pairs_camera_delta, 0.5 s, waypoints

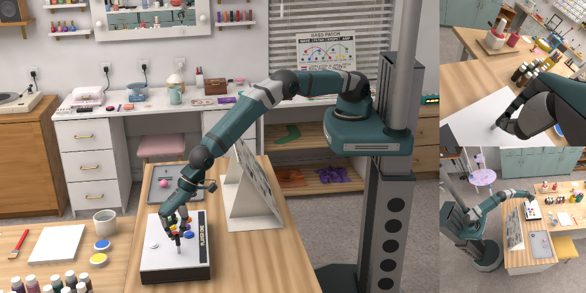R -128 259 1335, 10 95 29, -91 21 -36, 2, tips 15 34 124, 16 57 125, 7 45 63. Base. Camera 899, -5 -91 -41

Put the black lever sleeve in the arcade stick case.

position x=+1 y=+15 z=+7 grip=-2 thumb thumb_x=+0 thumb_y=+7 thumb_z=-2 index index_x=+1 index_y=-6 index_z=-2 middle middle_x=+0 middle_y=+0 middle_z=+0 | base forward=+0 left=+0 turn_left=+0.0
